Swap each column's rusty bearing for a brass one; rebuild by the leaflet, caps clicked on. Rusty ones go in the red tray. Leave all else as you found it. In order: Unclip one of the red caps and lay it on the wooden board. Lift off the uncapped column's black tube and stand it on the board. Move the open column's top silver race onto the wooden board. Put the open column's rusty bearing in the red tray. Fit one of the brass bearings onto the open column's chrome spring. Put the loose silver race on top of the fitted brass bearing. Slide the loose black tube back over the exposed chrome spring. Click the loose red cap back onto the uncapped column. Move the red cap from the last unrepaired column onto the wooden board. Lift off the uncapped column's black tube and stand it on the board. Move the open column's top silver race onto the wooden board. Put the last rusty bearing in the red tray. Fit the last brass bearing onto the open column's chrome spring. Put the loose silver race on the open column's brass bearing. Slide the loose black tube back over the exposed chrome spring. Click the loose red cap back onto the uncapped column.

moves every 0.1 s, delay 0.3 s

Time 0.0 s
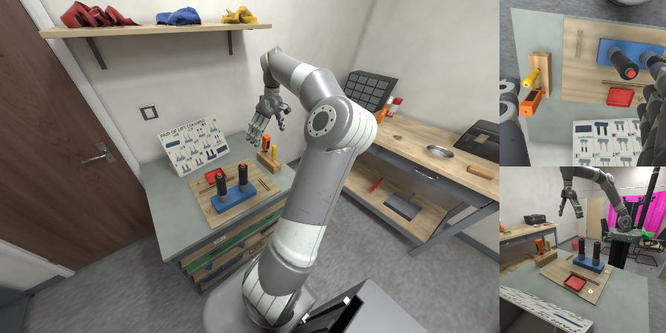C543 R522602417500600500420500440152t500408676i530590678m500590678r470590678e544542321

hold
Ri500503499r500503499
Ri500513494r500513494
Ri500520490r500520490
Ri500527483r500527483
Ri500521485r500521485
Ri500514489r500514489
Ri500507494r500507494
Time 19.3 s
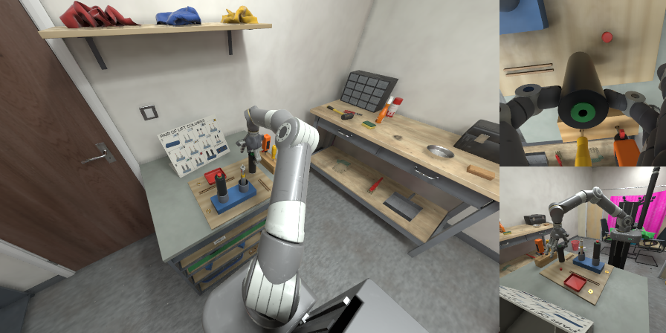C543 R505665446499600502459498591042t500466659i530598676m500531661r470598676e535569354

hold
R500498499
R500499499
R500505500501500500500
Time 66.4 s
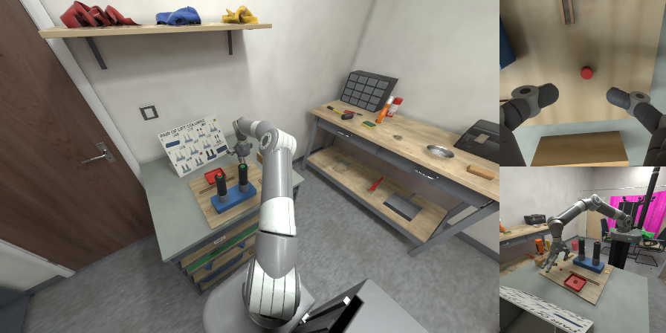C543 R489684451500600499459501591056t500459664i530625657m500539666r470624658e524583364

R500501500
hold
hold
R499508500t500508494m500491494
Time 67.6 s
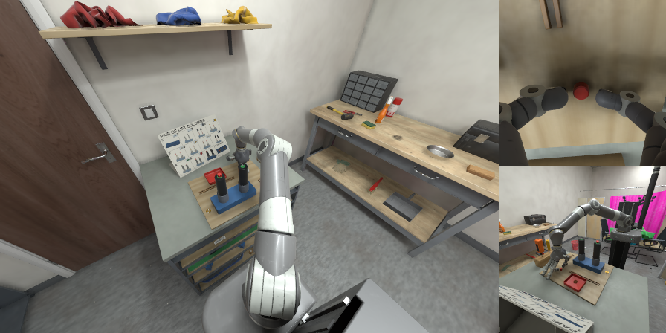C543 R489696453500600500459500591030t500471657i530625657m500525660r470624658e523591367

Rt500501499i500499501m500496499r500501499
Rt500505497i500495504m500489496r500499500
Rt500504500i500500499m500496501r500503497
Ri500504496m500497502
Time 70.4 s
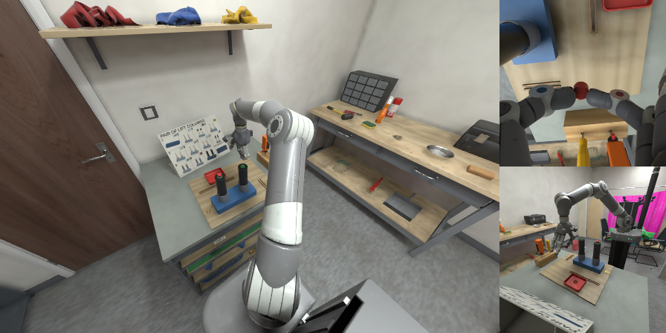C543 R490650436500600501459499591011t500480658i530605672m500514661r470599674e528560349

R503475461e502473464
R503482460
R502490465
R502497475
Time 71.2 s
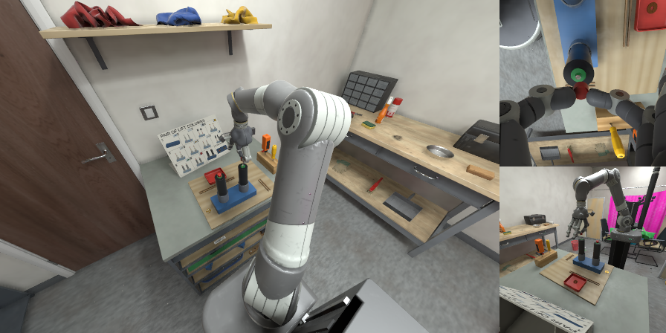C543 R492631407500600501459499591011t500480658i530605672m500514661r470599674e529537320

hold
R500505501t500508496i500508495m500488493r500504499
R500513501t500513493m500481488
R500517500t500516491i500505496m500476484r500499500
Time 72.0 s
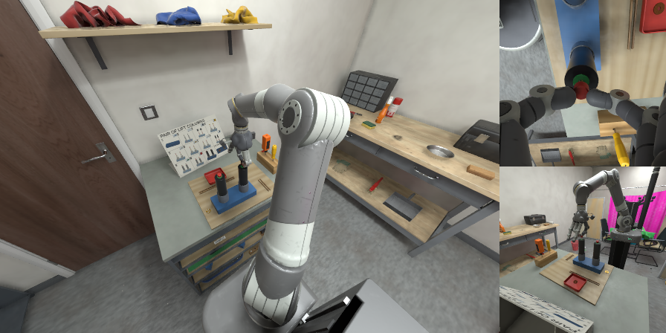C543 R492637407500600500459500591011t500480659i530608670m500514661r470601673e530538320

R500509500
R500511500
hold
hold
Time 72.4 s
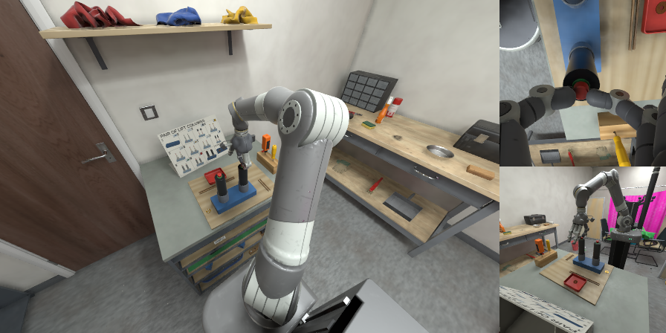C543 R492641407500600500459500591011t500480659i530607671m500514660r470596676e530538322

R500509500
R500507500
R500504500
R500501500
R500498500
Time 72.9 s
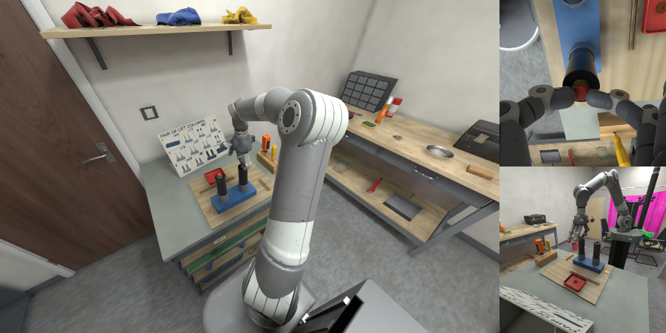C543 R492641407500600500459500591011t500479658i530608670m500514660r470595676e530538323

R500497500
hold
hold
R500500500
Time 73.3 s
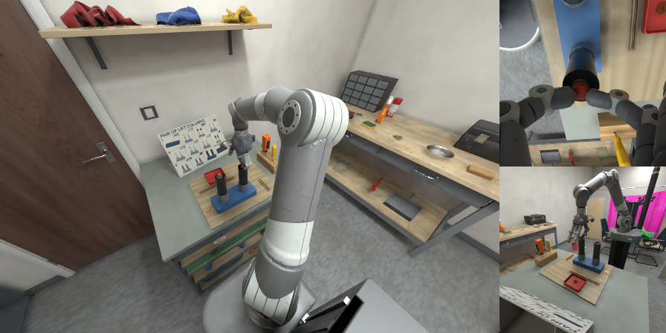C543 R492640407500600500459500591011t500480659i530608670m500514661r470595676e530538322

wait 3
Rt500514492i500500499m500479486r500499500
Rt500506497m500490495
Rt500499500i500501500m500501500r500501500
Rt500498500m500502500r500501500
Rt500497500m500504500
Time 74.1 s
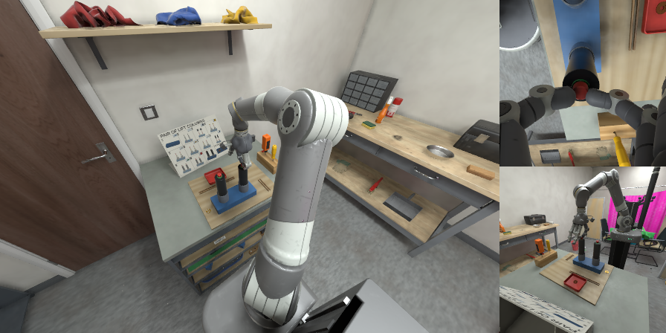C543 R492640407500600500459500591011t500480659i530606672m500514661r470595676e530538322

Rt500495500i500503498m500506500r500501499
Rt500497499i500510493m500507499r500515492
Ri500513490r500519489
Rt500500499r500519488
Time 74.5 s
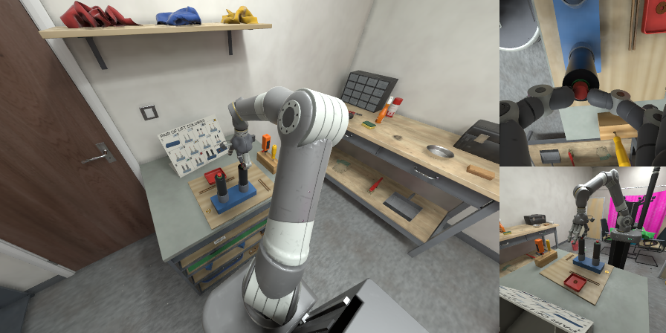C543 R492640407500600500459500591015t500478659i530607671m500516661r470596676e530538322

Ri500509493m500501500r500515489
R500499500t500501500i500506495r500510492
R500493500r500506495
R500486500i500502498r500503497
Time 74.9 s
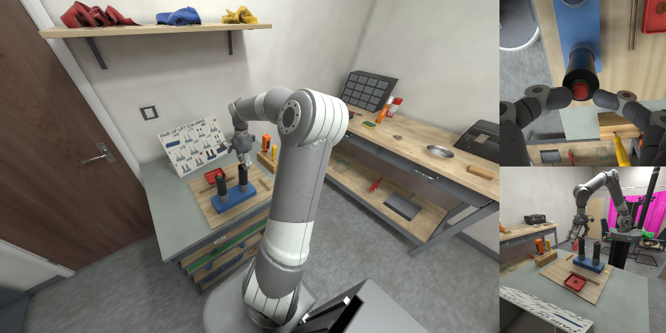C543 R492640407500600500459500591023t500475658i530619662m500522660r470615664e530538322

R496485497r500502498
R491489493
R482492488
R473493483
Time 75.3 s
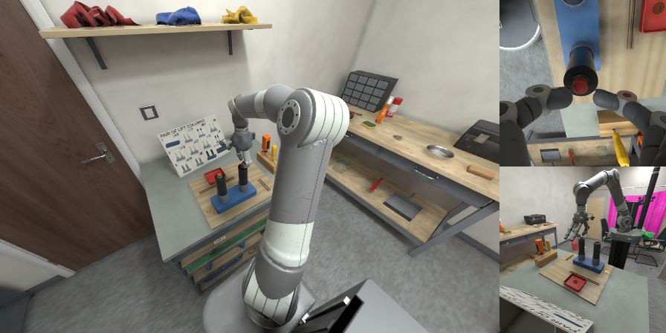C543 R492636407500600500459500591022t500476658i530624658m500522660r470623658e529538321

R467494478
R464495476
R465498476
R468501479e493498496
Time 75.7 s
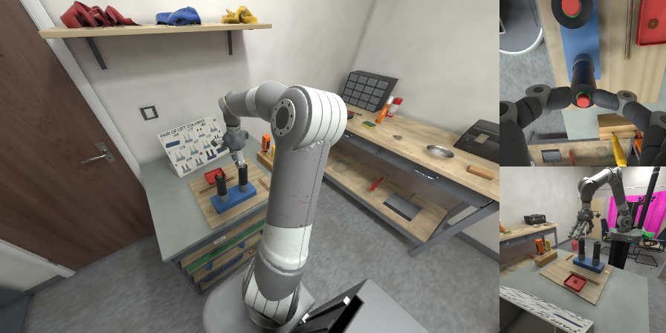C543 R483633401500600500459500591022t500476658i530625657m500522660r470624657e526535317

R476505484
R485506490
R493504495
hold
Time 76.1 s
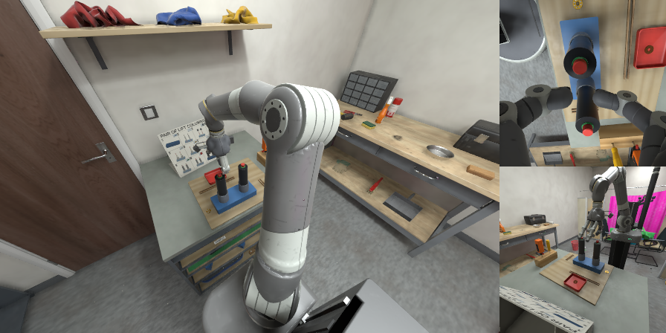C543 R468632391500600500459500591022t500476658i530625657m500522660r470624657e521533313

hold
R500509500
R499516500
R499516500
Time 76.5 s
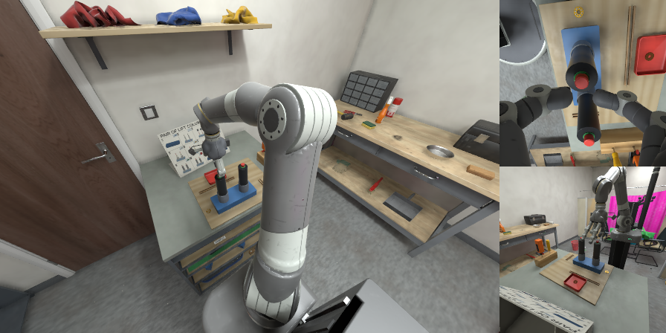C543 R465634389500600500459500591022t500476658i530625657m500522660r470624657e520533313

R500511500
R500505500
R500501500
hold
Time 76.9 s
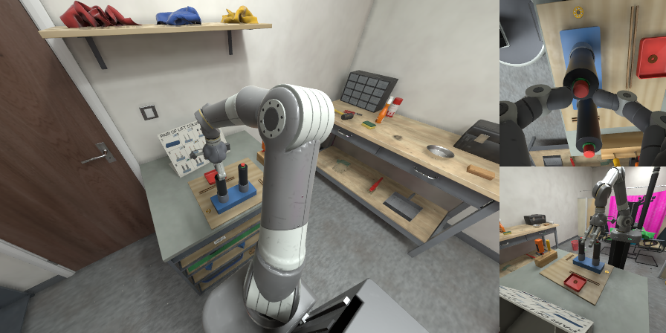C543 R465640389500600500459500591022t500476658i530625657m500522660r470624657e520534315

hold
Rt500504500m500496500
Rt500505500m500495500
Rm500495500
Rt500504500m500495500
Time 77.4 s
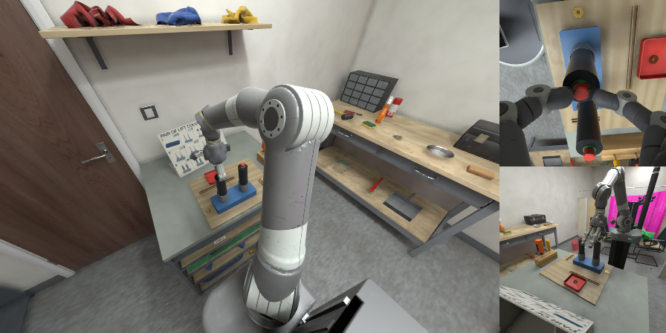C543 R465640389500600500459500591022t500476658i530625657m500522660r470624657e520534316

Rt500498500m500495500
Rm500498500
Rt500504497i500497503m500492496r500497503
Rt500511494i500493506m500485490r500493506
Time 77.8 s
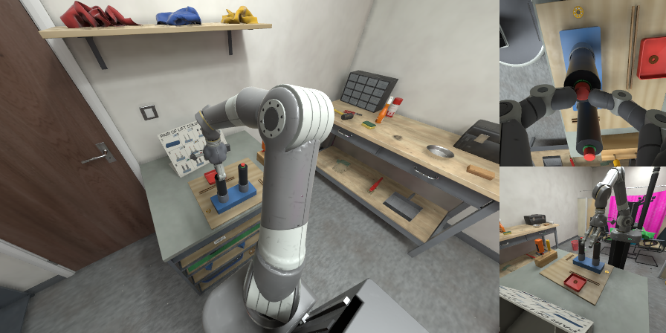C543 R465640389500600500459500591012t500481658i530625657m500516660r470624657e520534316

Rt500515492i500493506m500479486r500493506
Ri500492506r500492506
Rt500516491i500492506m500477485r500492506
Ri500492506r500492506
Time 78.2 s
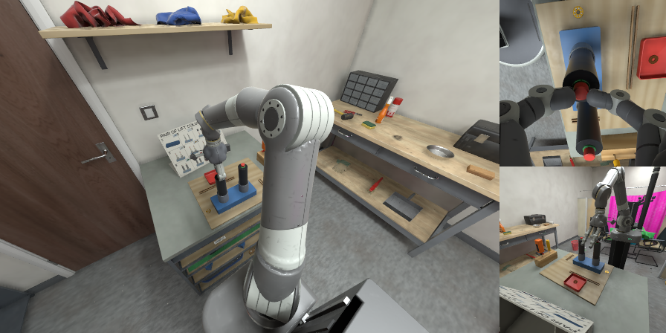C543 R465640389500600500459500591012t500480658i530620661m500515660r470620661e520534316

Ri500492505r500492505
R500498500i500492505r500492505
R500496500i500492505r500492505
R500492500i500492505m500476484r500492505
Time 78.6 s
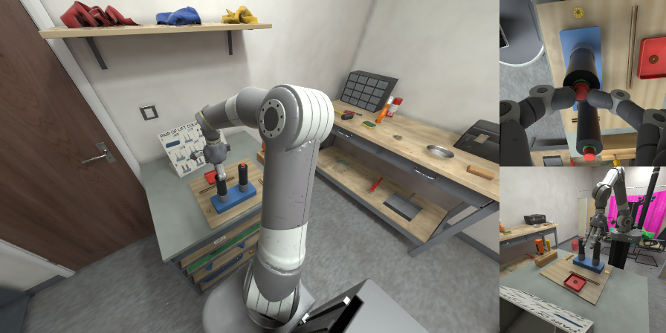C543 R465640389500600500459500591011t500480658i530611668m500515661r470611668e520534316

R500491500
R500495500
hold
hold
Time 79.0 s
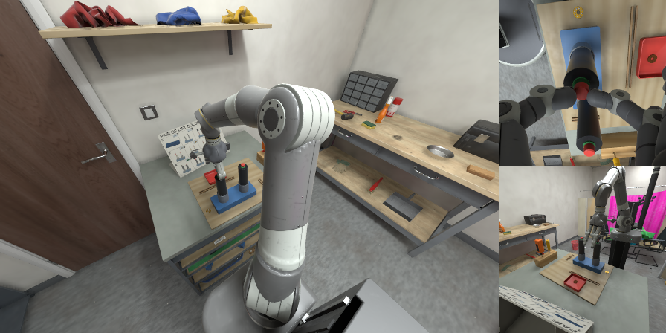C543 R465638389500600500459500591011t500480659i530600674m500515661r470600674e520534315

R502497509t500514491m500478486
R505496519t500511494m500483490r500499500
R509498532t500508495m500487493
R513501541t500507496m500490494r500499500
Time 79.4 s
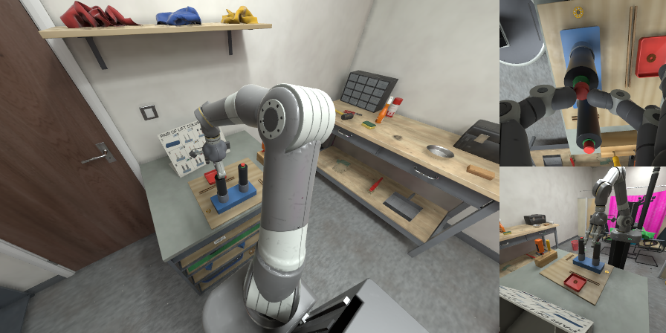C543 R465637390500600500459500591011t500480659i530599675m500515661r470599675e520534316

R515505546501500500500t500505497m500492496r500498501
R517508546m500493496r500497501e508522532
R518512545t500504498i500501499m500494497
R520517544i500502498m500495497r500502499
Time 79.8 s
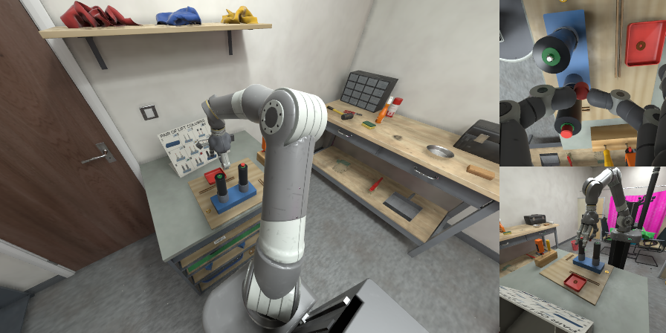C543 R469637404500600500459500591011t500480659i530599675m500515661r470598675e521538324

R521522540t500503498i500503498r500506497
R522525536502500501500i500504498m500496497r500508496
R523529532i500505497m500496498r500508496
R525534528502500500500i500505497r500507496
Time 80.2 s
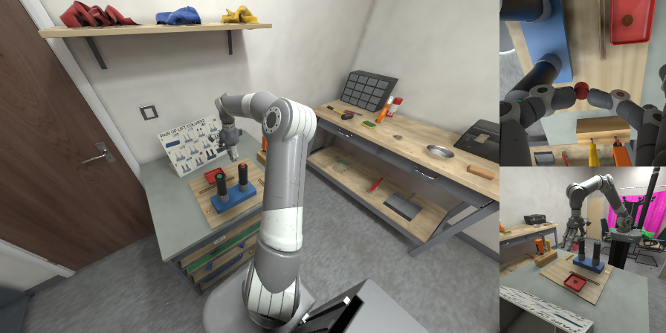C543 R478643424500600500459500591011t500480658i530600674m500515661r470597676e524549338

R524538523t500502499i500505497r500506496
R524540518i500505497m500496498r500505497e514522516
R523542513i500504497
R522544510502500501500i500503498r500503498
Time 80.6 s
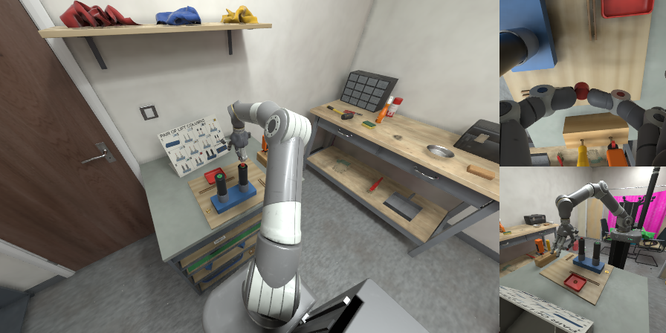C543 R488657438499600501459499591012t500480658i530606671m500515661r470606671e526559349

R519546507
R515546504i500502499r500502499
R511542503
R506534501i500501499r500501499e506517507
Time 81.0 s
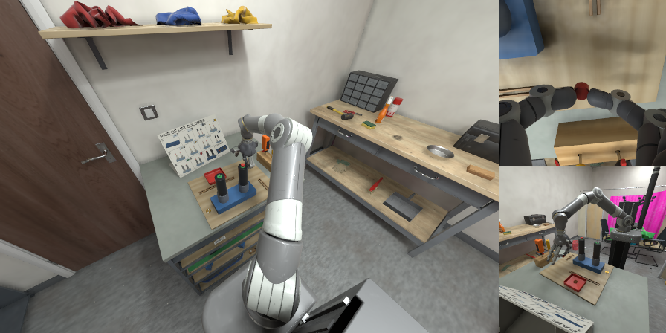C543 R498676444499600502459498591012t500480658i530610668m500515661r470610668e532570356

R502524500e505512504
R500514499501500500500
R500506500
hold
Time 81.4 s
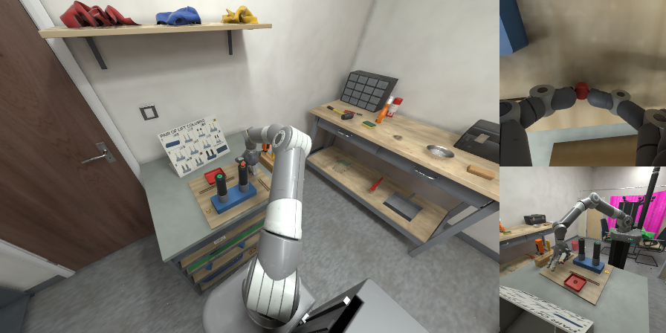C543 R502693445498600502459498591012t500480658i530612667m500515661r470612667e534579360

R500500500
hold
Rm500497499
R500499500t500501500m500499500
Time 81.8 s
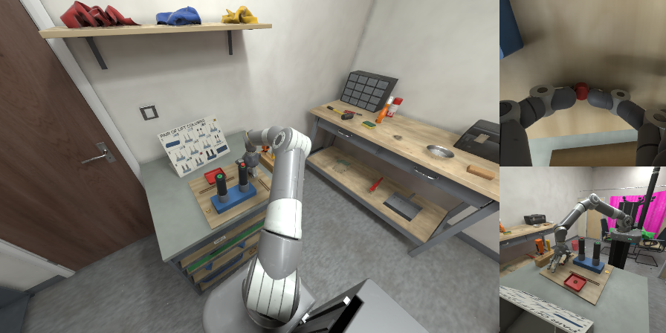C543 R502696445499600503459497591012t500480658i530612666m500515661r470612666e535581361

R500497500t500499500m500501500
R500490500t500497500m500502500
R499485500t500496500m500504500
R492484500t500490500i500506496m500511499r500505496
R483485501t500484502i500509494m500518501r500509494
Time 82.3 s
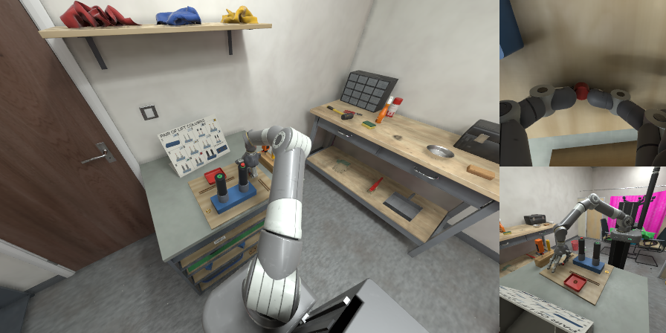C543 R502695445499600503459497591012t500480658i530612666m500515661r470612666e535580361

R471481502t500484505i500509493m500519506r500509493
R462476500t500489504i500506495r500506495
R460469496r500503498
R462465491499500499500i500503498r500505496e482486494
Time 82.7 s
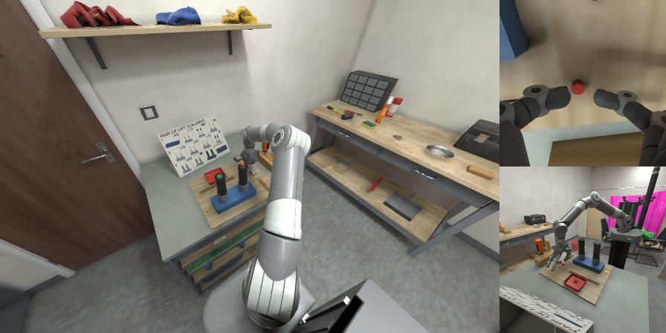C543 R499689445498600503459497591031t500471659i530618663m500526661r470617663e533577360

R467461485
R471461481
R474460476499500500500i500501499
R478460472
